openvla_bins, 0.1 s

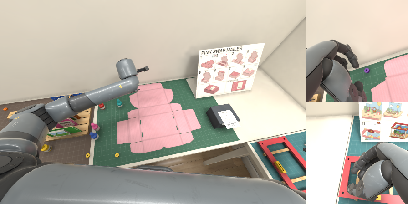R 613 190 443, -33 -10 94, 92 19 34, 21, tips 17 28 124, 25 65 125, 6 66 125, -13 40 66. L -136 -114 690, 4 54 84, 48 73 -49, 15, tips 17 -24 108, 26 -68 109, 6 -43 74, -13 -40 67. Base. Head 4 56. Camera 641, 0 -56 -83

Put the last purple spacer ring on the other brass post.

128 128 128 128 128 128 57 128 128 128 128 128 128 128 128 128 128 128 128 128 128 128 128 128 128 40 128 128 128 128 128 128 128 128 128 128 128 128 128 128 133 128 128
